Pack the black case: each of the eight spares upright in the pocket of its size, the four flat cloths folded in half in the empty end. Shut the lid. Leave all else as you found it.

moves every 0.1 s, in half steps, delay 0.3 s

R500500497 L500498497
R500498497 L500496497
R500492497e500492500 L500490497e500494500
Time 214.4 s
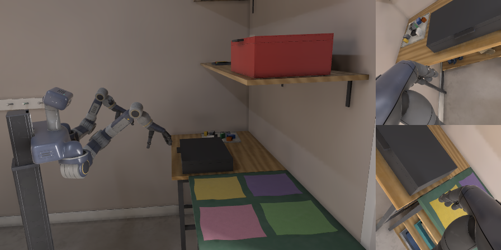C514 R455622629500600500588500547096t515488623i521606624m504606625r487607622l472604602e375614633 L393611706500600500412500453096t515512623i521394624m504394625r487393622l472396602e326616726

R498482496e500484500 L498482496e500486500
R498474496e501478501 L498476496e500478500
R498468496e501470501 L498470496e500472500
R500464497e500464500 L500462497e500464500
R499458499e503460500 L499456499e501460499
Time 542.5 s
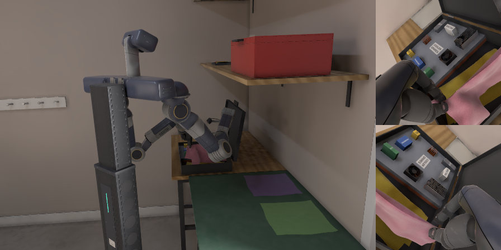C514 R546637670500600501489499599000t514536625i517550625m506544565r490542558l478541553e533616577 L499637668512599497478500402000t515463625i517449626m506455564r490457557l478458552e424634634

R501480433500512500500 L502480456499514501500
R501492433499514501500 L502490456500514500500
R501500431499514504500 L500500452500512500500
R501506431499514504500 L502506450499510499500
R500512435499512504500 L502512456499508499500
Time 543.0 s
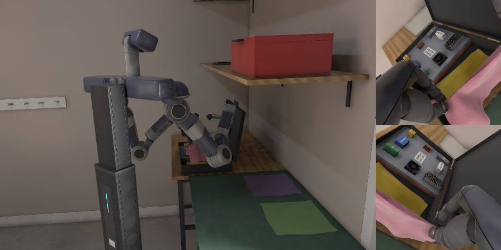C514 R547629654500600501498499600000t515537625i518550625m506544565r490542558l478541552e531619567 L500629656511599496468500405000t515463625i517449626m506455564r490457557l478458552e428632634

R500520443499510501500 L501520460500506500500
R500538452499508501500t501510497i501490496 L501538466500504500500
R498554466499506501500t500508498i500492497m500500501r500500501l501500501 L500556476
R498560493500500500500m500500502r500500502 L497562492
R497560519499492499500t501508498l501499502 L495560509500496500500
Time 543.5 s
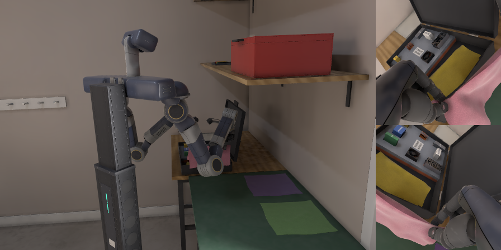C514 R547633636497600501510499600000t515537625i518550625m506544565r490542558l478541552e520627557 L501633643511599495461500408000t515463625i517449626m506455564r490457557l478458552e426633632

R497552536499488499500m500500502r500499502 L494550522499494499500
R498540547499486499500 L496540526497494500500
R497528551500484497500l500500501 L494530530496492502500
R497522554501484499500 L495524533493492502500
R494520554501484499500t501509498e541482521 L493520534493494502500
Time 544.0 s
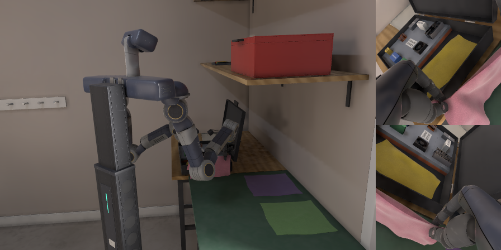C514 R547649639496600500505500600000t514537625i517551625m506544567r490541560l479540554e511631555 L500648644511599494463499407000t515463625i517449626m506455564r490457557l478458552e417635631

R494518554501484496500t502510497i502490496r500500499 L493518537492494503500
R494514551501486496500m500500499r500501499l500500499 L495516538490494502500
R495512550503488497500t502511497i502489496m500500498r500501498l500501498 L496514540489494501500
R495514547503490497500r500501498 L495514538489496501500
R495514544501492499500t501510497 L496514537487496502500
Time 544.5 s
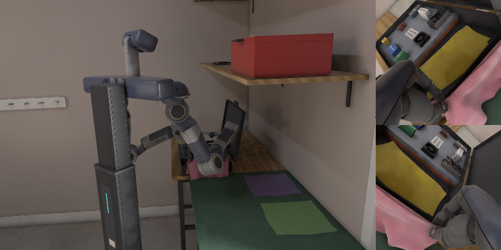C514 R547655654498600499490501599000t514537625i517551625m506544568r490541560l478540555e521627561 L500655653509599488469492405000t515463625i517449626m506455564r490457557l478458552e415635631

R496516537501494499500t501508498i501492497 L496518534487498502500
R496518531501496499500m500500501r500499501l501499501 L496520531487500502500
R497520527501496499500 L497522527487502502500
R500522524m500500502r500499502 L498522526490502502500
R500524521l500500501 L498524523492500503500
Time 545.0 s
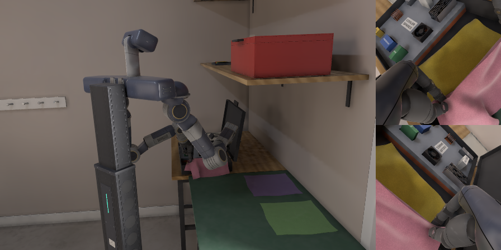C514 R546660666500600500482500598000t514537625i517551625m506544566r490542558l478541553e526622569 L499660663508597477472480406000t515463625i517449626m506455564r490457557l478458552e416635632

R498522520500500500500 L498524520493498502500
R498522517 L498522520494498500500
R498520517 L497520519
R497516519 L495516520497498500500
R498510520 L497512521
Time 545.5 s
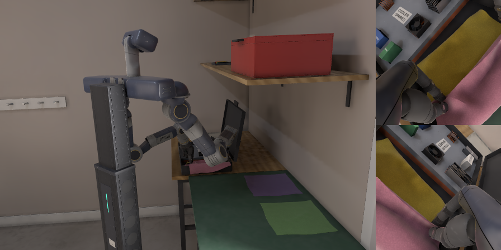C514 R546666672500600500480500598000t514537625i517551625m506544568r490541560l478540554e528621575 L499666669506595468473471408000t515463625i517449626m506455564r490457557l478458552e419635634

R498508523 L498510523
R498508526 L497508524500498500500
R497504527 L496506526
R496500526 L496502526503498500500
R496500526 L496500526504498498500
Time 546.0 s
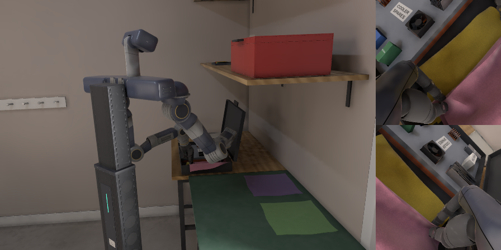C514 R546670678500600500480500598000t514537625i517551625m506544568r490541560l478540555e528619580 L499670676506594466474469409000t515463625i517449626m506455564r490457557l478458552e420634635

R498498526 L496498526507498498500
R497498524500502500500 L497498524510496498500
R496498526 L495498523511496497500
R496498526501504499500 L495498523513496495500
R497498524501504499500 L495498523514494496500
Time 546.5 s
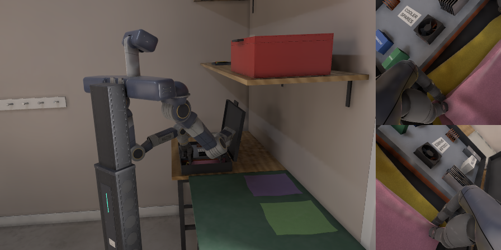C514 R545671686500600500480500598000t514537625i517551625m506544568r490541560l478540555e529615587 L499671683507595470476472407000t515463625i517449626m506455564r490457557l478458552e421634636

R497498521500504500500 L497498521514494496500
R498496520500504500500 L498498517513494495500
R498496514 L498498511511494497500
R498498509501502499500 L496498507508496497500
L497498503504498498500
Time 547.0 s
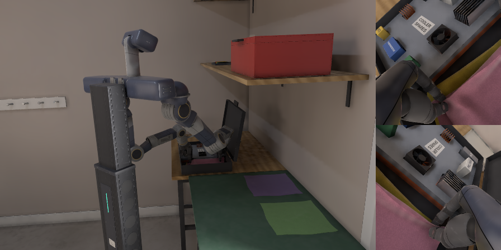C514 R545671693500600500484500599000t514537625i517551625m506544568r490541560l478540555e528612594 L498671690512598482480484403000t515463625i517449626m506455564r490457557l478458552e419634635

hold
hold
hold
hold
hold
hold
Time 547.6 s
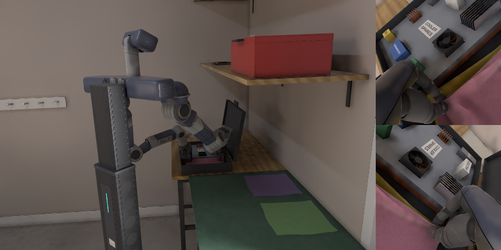C514 R545671695500600500485500599000t514537625i517551625m506544568r490541560l478540555e528610596 L498671692514598487482489402000t515463625i517449626m506455564r490457557l478458552e418635635

hold
R498486490 L498486493506500500500
R499470483 L498470485513500501500
R499454475499500501500 L499456472516500501500
R500446465e520502466 L498446463514500499500
R499444459 L499444459509502502500
R501444457 L501446457
R501446457i501491497 L502448456500502503500
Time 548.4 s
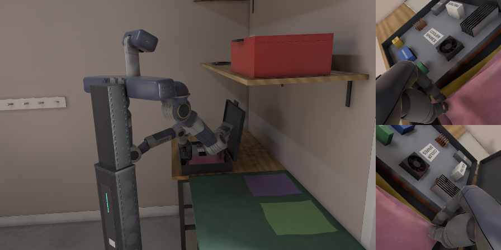C514 R545664691500600500485500599000t514537625i517551625m506544568r490541560l478540555e529612592 L498664688514599495482498402000t515463625i517449626m506455564r490457557l478458552e417635634

R501448455t502509497i502490496m500500499 L499448456500502503500
R501446455t502510497i502489496r500501499l500500499 L501444455
R501442457t502511497i502489496m500500498r500501498 L501442457500502500500
R499440459m500500498l500501498 L499442459500504500500
R501444457 L499444459
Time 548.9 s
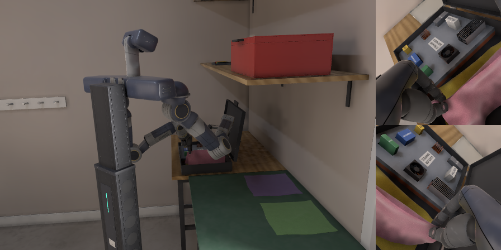C514 R545649679500600500485500599000t514537625i517551625m506544567r490541560l478540555e533614582 L498649677512599498480500402000t515463625i517449626m506455564r490457557l478458552e418635633

R502452456500502500500r500500499 L501454457500504500500
R502462450499504501500m500500499e507502471 L502464456500506500500
R501470442499510501500e501508463 L501470457499512501500
R502474435500518503500 L501474460499518501500
R501482431500520503500 L501482463500520500500
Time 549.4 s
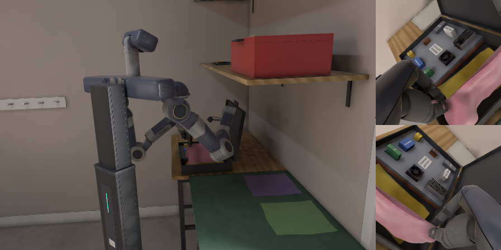C514 R546635667500600500487500599000t514536626i517550625m506544565r490542558l478541553e535615575 L499635665512599498477501403000t515463625i517449626m506455564r490457557l478458552e425633634

R499488432497522503500 L501490466500522500500
R501494436497524503500 L503496470499520499500
R501500439499524504500 L504500474499520499500
R501502439499526504500 L507502477500520500500
R503502438500528503500 L510502480500518500500
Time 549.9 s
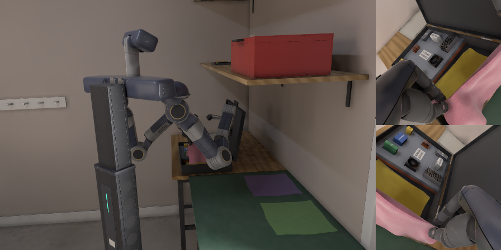C514 R547630650498600500504500600000t514536626i517550625m506544565r490542558l478541552e531620563 L500630655511599496461500408000t515463625i517449625m506455564r490457557l478458552e427633634

R501502439502528504500t501510497i501490497 L513502482499518499500
R501502439500530506500i501491497m500500501 L515502484499518499500i501510497
R500504438500530506500t501509497i501492497m500500502r500500501l501499501 L515504484499518499500
R498504439502530504500r500500502l501499502 L517504481500518497500
R497504438500530503500m500500502 L517504478500518497500
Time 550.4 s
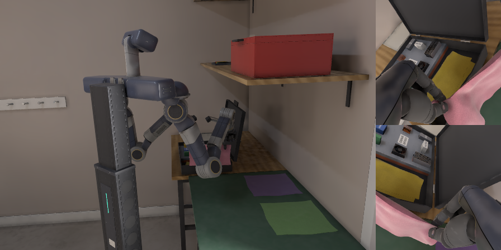C514 R548630633494600503530499596000t514536626i517550625m506544565r490542558l478541552e518628555 L504631649510599493445500416000t515463625i517449625m506455564r490457557l478458552e426633633

R495504437500528503500 L519504476499520499500
R495504437500528503500 L520506475499520499500
R495506437500528503500m500500501 L521506471499518499500
R494508435500528503500 L521508468499518499500
R491510435500528503500 L522510466500520500500
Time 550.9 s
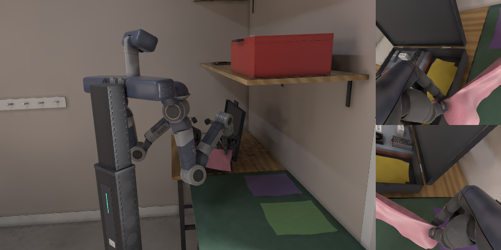C514 R547632616491599506555500583000t514536625i517550625m506544567r490542560l479540554e500634552 L509632643510599490431500428000t514462625i517448626m506455564r490457557l478458552e426633634

R490512434501528501500 L524510465500520500500
R490512434501528501500 L522512464500520497500
R490512434501528501500 L525514461499520499500
R491514435501528501500 L525514461499518499500
R491514441499526501500 L524512462499516499500
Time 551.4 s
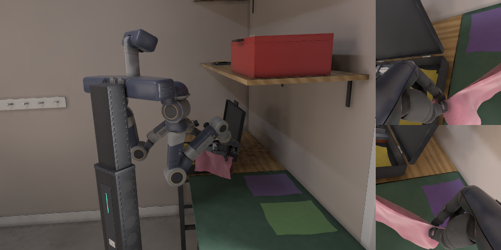C514 R546635598491599511576500565000t514536625i517550625m506544568r490542560l479540554e480636558 L516635634508599488419500441000t514462625i517448626m506455564r490457557l478458552e429632633

R492512449499522501500e467488540 L521512465499516499500
R492510461500516500500e478490534 L516510474499512499500
R494506473500510500500e485494519 L509506481499508499500
R495502487500506500500 L504502490
hold
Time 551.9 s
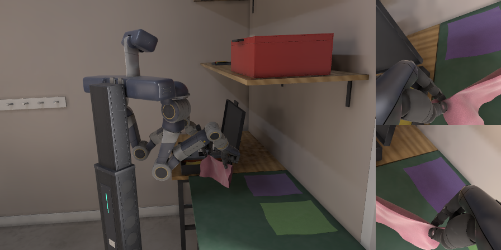C514 R544638582492599514589501545000t515536625i517550625m506544568r490542560l479540554e465633569 L523639624506599486411500455000t514462625i517448626m506455564r490457557l478458552e431631633

L497500500501500499500
hold
hold
hold
hold
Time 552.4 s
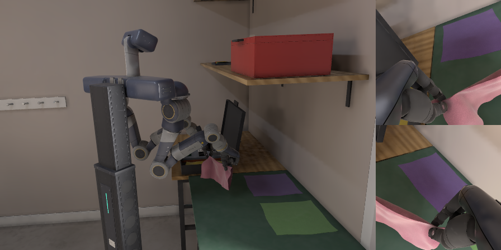C514 R544639580493599514591500542000t515536625i517550625m506544568r490542560l479540554e463631572 L524640622507599486409500458000t514462625i517448626m506455564r490457557l478458552e432631633

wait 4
R499506501 L497504500
R499514501 L499508501
R501520501 L500516503
R503524503 L501524501
R503526503501498499500 L503526503
R501526501 L503526503500500500500
R501526501 L503526503
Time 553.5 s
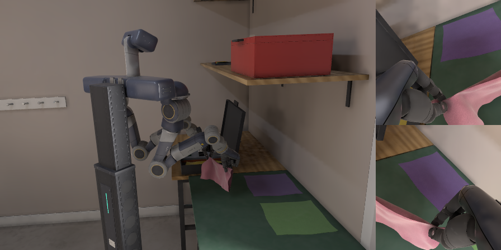C514 R544642580493599514591501542000t515536625i517550625m506544568r490542560l479540554e461631573 L524642623507599486409500458000t514462625i517448626m506455564r490457557l478458552e430632633

R502524504 L503526503
R504524504 L503526503
R506526503 L504526501
R501526501 L504524501
R500526500 L501524501
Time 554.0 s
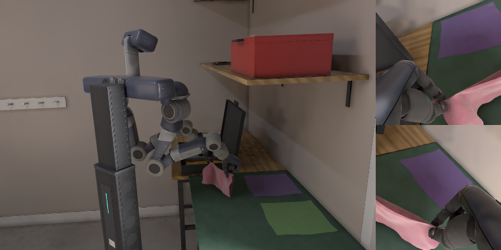C514 R545649581493599514590500543000t515536625i517550625m506544568r490542560l479540554e458629575 L525649623506599486409500458000t514462625i517448626m506455564r490457557l478458552e428632633

R499524499 L497526500
R496524499 L494526497
R493522499e491492516 L494522497
R493520496 L493520496
R494514497 L494516497
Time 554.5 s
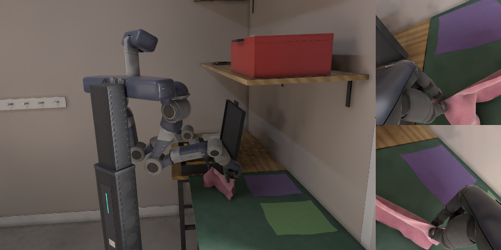C514 R546657582493599514590500543000t515536625i517550625m506544568r490542560l479540554e456628576 L526657624506599486410500457000t514462625i517448626m506455564r490457557l478458552e426633633

R494510497 L494510497
hold
hold
hold
hold
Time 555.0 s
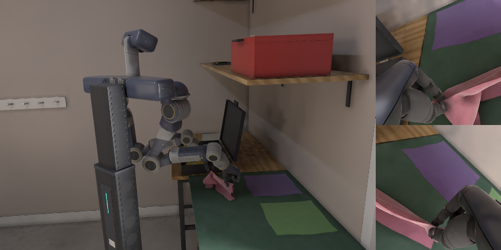C514 R545662581493599514590500543000t515536625i517550625m506544568r490542560l479540554e454626579 L525662623507599486409500457000t514462625i517448626m506455564r490457557l478458552e423634632

R504500501 L503500503
R510500504 L509500505
R516502506 L516502509
R519504509500502500500 L520506510
R520506510 L522508509
R520508510 L520508508
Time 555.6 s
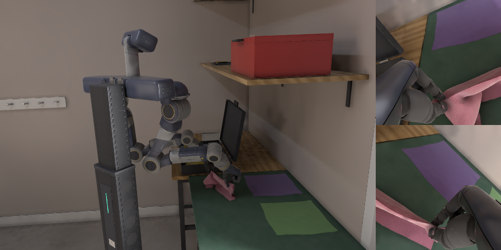C514 R546662582493599514590500543000t515536625i517550625m506544568r490542560l479540554e455627578 L526662624507599486409500458000t514462625i517448626m506455564r490457557l478458552e424634633

R519510509499500499500 L517510508
R517512508 L516510509
R517514508 L516514509
R516516509 L516516509
R515518508 L516518509
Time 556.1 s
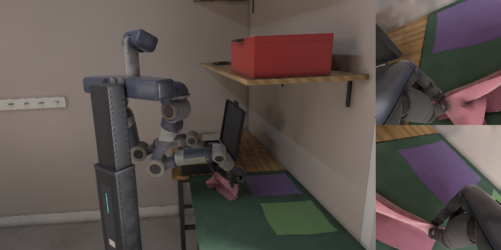C514 R552665584493599514591500542000t515536625i517550625m506544568r490542560l479540554e459630574 L532665626506599486409500457000t514462625i517448626m506455564r490457557l478458552e429632633

R515518508 L515518508
R516516506 L515518508
R515516508 L515516508
R513514506 L513514506
R512512505 L512512505
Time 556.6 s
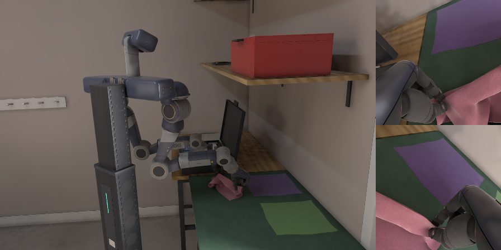C514 R557669587493599514591500542000t515536625i517550625m506544568r490542560l479540554e462632571 L537669629506599486409500458000t514462625i517448626m506455564r490457557l478458552e433631634

R507510504 L509510505
R504506504 L504508504
hold
hold
hold
